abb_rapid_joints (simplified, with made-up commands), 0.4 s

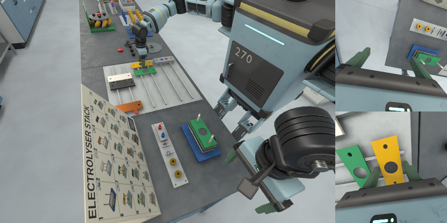R joints 81 80 -90 91 85 -68 19, 394 -544 19, 1 0 -100, -12 -99 0, 65. L joints 120 57 -102 99 99 -91 34, 475 335 228, 0 0 -100, -13 -99 0, 110. Torso joints 496. Base. Camera 713 333 619, -35 -54 -76, -88 48 6
T_ROB_R: MoveAbsJ [81.0,79.9,-89.5,91.2,85.4,-68.3,19.1], v10, fine, tool0;
T_ROB_R: g_MoveTo 65.2;
T_ROB_L: MoveAbsJ [120.0,56.8,-102.2,98.7,99.3,-90.7,33.5], v10, fine, tool0;
T_ROB_L: g_MoveTo 110.0;
Set_torso [495.6];
Set_base [0.0,0.0,0.0];

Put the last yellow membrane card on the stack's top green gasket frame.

T_ROB_R: MoveAbsJ [80.6,79.7,-89.6,91.0,85.3,-68.0,19.3], v10, fine, tool0;
T_ROB_R: g_MoveTo 52.2;
T_ROB_L: MoveAbsJ [119.9,56.7,-102.3,98.7,99.3,-90.7,33.5], v10, fine, tool0;
Set_base [0.0,-0.1,0.0];
